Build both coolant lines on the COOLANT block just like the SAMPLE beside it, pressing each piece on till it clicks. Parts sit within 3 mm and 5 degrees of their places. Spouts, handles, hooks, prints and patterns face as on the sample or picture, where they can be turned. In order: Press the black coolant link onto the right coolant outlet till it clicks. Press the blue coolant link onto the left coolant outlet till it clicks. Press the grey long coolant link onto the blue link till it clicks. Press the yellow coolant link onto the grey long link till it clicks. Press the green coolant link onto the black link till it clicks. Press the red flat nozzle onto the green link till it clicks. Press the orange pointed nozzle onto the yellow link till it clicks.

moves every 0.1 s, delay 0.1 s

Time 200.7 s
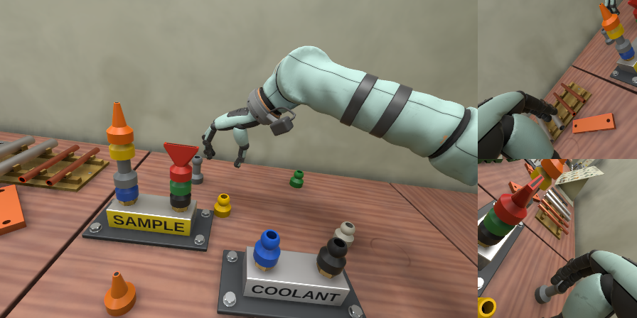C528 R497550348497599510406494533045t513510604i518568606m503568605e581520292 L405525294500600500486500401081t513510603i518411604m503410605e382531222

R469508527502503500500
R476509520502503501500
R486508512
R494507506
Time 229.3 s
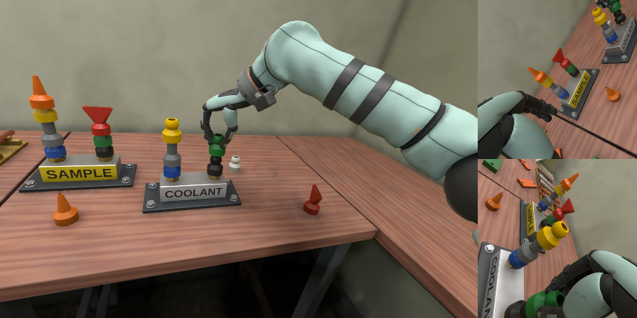C528 R495542350498599511409493541014t514524604i518549605m503552605e574522295 L405525294500600500486500401081t513510603i518411604m503410605e382532222

R501501499t500511497
R500504499
R500506499
R501507499501499500500
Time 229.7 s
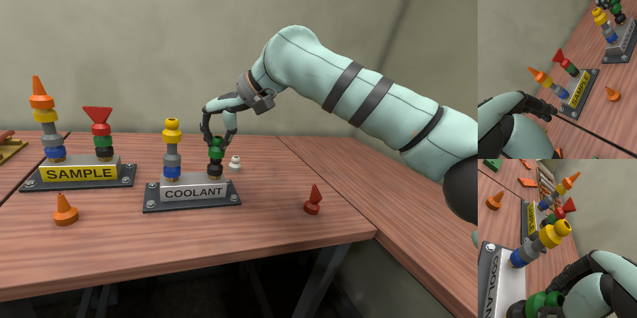C528 R495544350498599511409493541014t513524604i518549605m503552605e574523295 L405525294500600500486500401081t513510603i518411604m503410605e382532222

R501507499
R501506499
R501506499
R501505499
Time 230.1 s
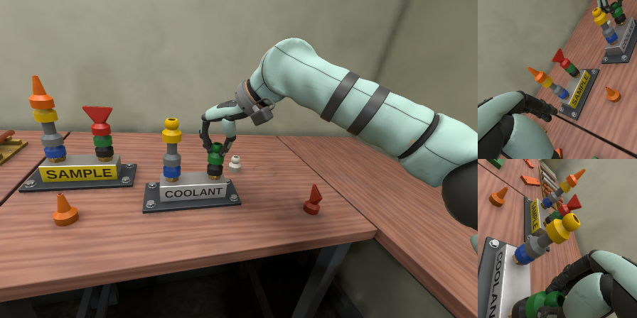C528 R495548350498599512409493540014t513524604i517549605m504552605e575524296 L405525294500600500486500401081t513510603i518411604m503410605e382532222

R501506499
R501507499t501513496i500492498
R501507500499500500500t501515495i500491497m501493497
Ri500490496m500494498
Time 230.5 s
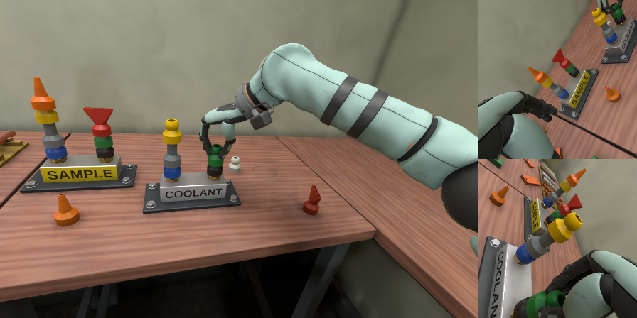C528 R495548351497599513409492540015t513524604i518550605m503553605e575525297 L405525294500600500486500401081t513510603i518411604m503410605e382532222

Rt501509498i499493498m500496499
Rt500505499i499496499m500497500
hold
R501504500
R501501500
R501498500
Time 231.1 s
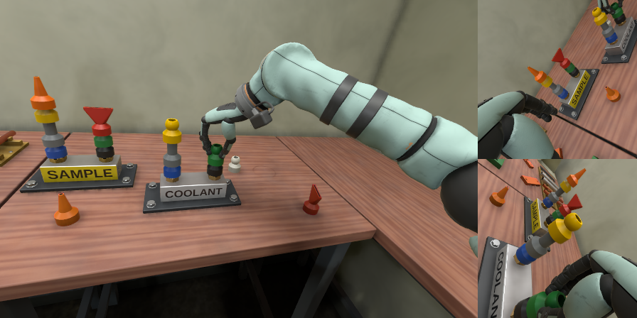C528 R494548351497599512409493540015t513523604i518549605m503552605e575525296 L405525294500600500486500401081t513510603i518411604m503410605e382532222

R501497499t501507499m500497499
R501496499t500508498i500496498
Rt500509498i500495498
Rt500510497i500494498
Rt500511497m501496498
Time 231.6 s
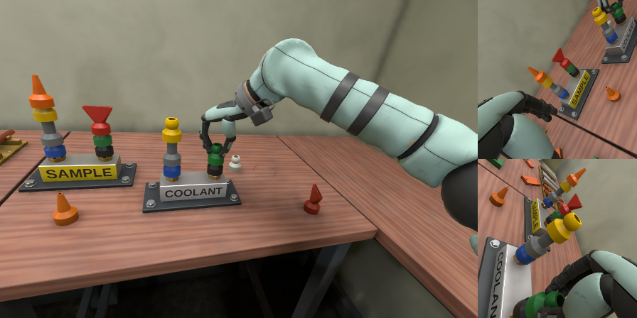C528 R495548350498599511409493540015t513523604i518549605m503552606e575525296 L405525294500600500486500401081t513510603i518411604m503410605e382532222

R501497499t500510498
R501498499t500503499i500498499m500499499
Rt500499500i500501500m499501500
Rt500498500i500502500m499502500
R501497499t500498500i500502500m500502500
R501496499t500497500i500503500m500503500
R501495499t499494500i499508500m500507500
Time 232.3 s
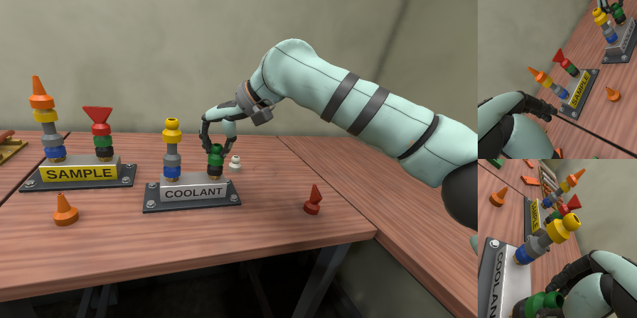C528 R495547350497599511409493540019t514521604i518551605m503554606e575525296 L405525294500600500486500401081t513510603i518411604m503410605e382532222

R501492499t499488500i500516500m500512500
R502489498i499516500m500512500
R505483498t500494500i500510500
R512478498m501504500
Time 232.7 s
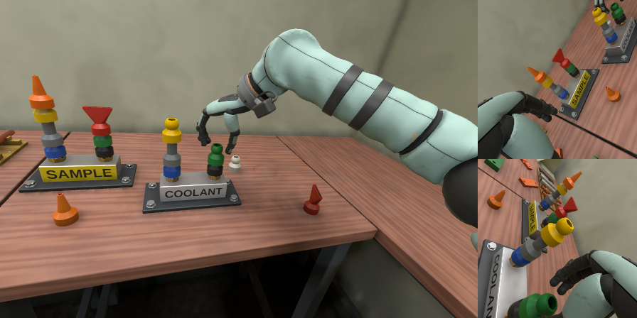C528 R495544350497599512409493540043t513511605i518567606m503566606e575523295 L405525294500600500486500401081t513510603i518411604m503410605e382532222

R525485497499500500500e512495495
R537496496
R544506496498500500500
R546512497
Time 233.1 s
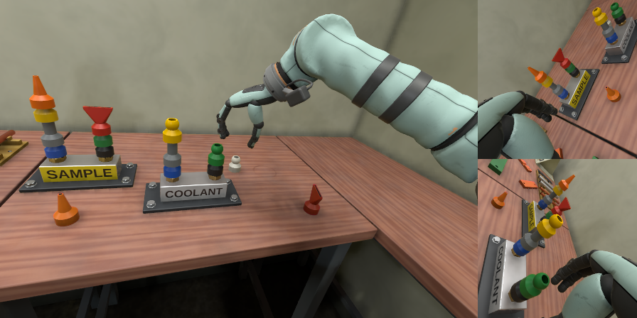C528 R507540349497599511409493540045t513510604i518568605m504568606e581521293 L405525294500600500486500401081t513510603i518411604m503410605e382532222

R546515497498500500500
R546516496498500500500
R546515495
R545515496498500500500
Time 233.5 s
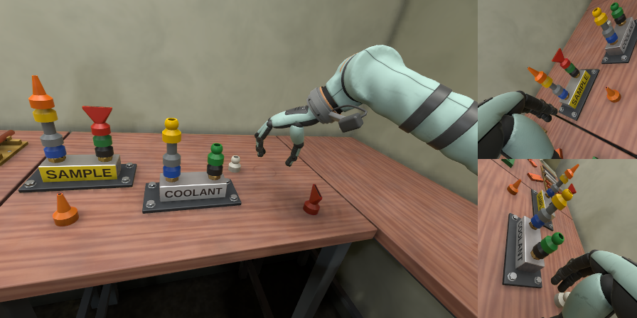C528 R528547348497600508409494541045t513510604i518568605m504568606e597526287 L405525294500600500486500401081t513510603i518411604m503410605e382532222

R543515496
R539516496498500500500e520506485
R531515497e514503488 L500499499
R522513498
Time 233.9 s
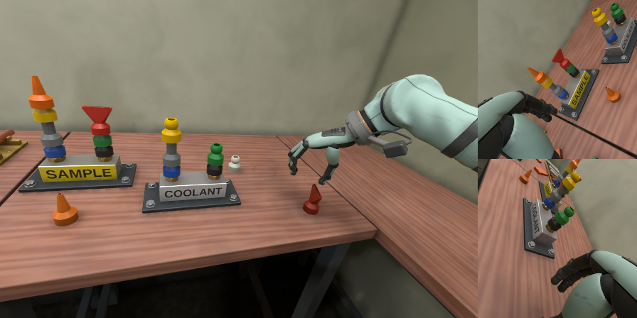C528 R546554346496600506409494541045t513510604i518568605m504568606e609530279 L405525294500600500486500401081t513510603i518411604m503410605e382532222

R513510498
R506507498
R503503499
R500499499499500500500
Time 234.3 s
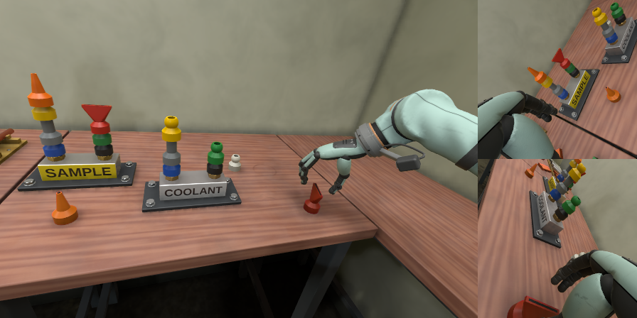C528 R551559346497600506409494541045t513510604i518568605m504568606e613530275 L405525294500600500486500401081t513510603i518411604m503410605e382531222

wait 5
R500498499
hold
hold
R500504499t500506500i500495500m500494500
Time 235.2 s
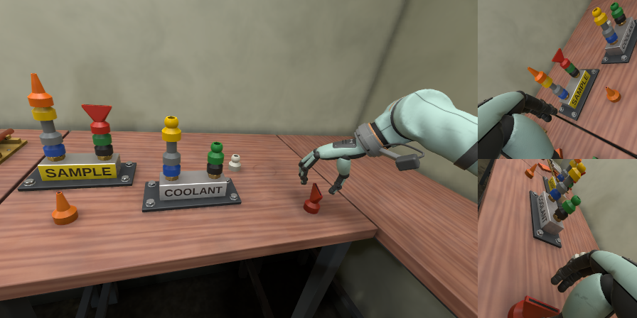C528 R551558346496600505409495541045t513510604i518568605m504568606e613531276 L405525294500600500486500401081t513510603i518411604m503410605e382531222

R500511499
R500513499t500506500i500495500
R500513499t500505500i500494500m500494500
R500511499t500504500i500494500m500494500
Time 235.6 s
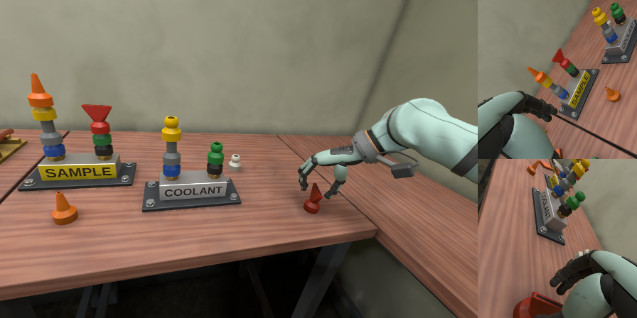C528 R551563346496600505409495541035t513515605i518564606m504563606e614532276 L405525294500600500486500401081t513510603i518411604m503410605e382531222

R500507498t500504500i500494500m500494500
R500504498t500504500i500494500m500494500
R500502499t500504500i500494500m500494500
Rt500504500i500494500m500494500
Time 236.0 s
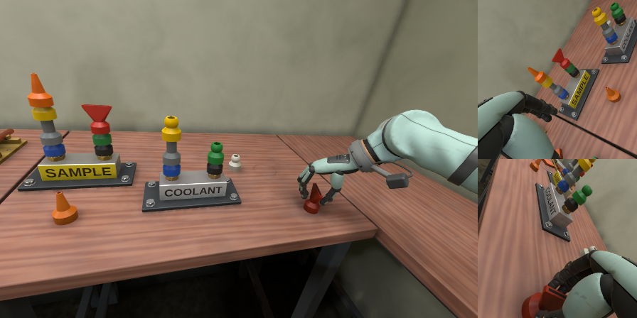C528 R551567346497600505409495541024t513519605i518557606m504556606e614533275 L405525294500600500486500401081t513510603i518411604m503410605e382531222

Rt500505500i500494500m500494500
Rt500505500i500494500m500494500
Rt499500500i500494500m500499499
Ri500493500
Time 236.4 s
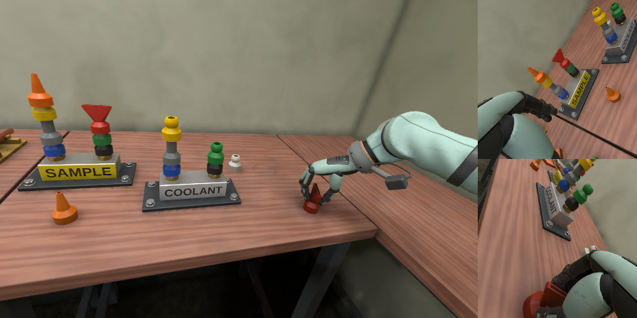C528 R551567346497600505409495541015t513523605i518550606m504551606e614533275 L405525294500600500486500401081t513510603i518411604m503410605e382531222

Rt500508498i499496498m500496498
Rt501516496i499493497m500493498
Rt502517495m500494498
R500498499i500494497
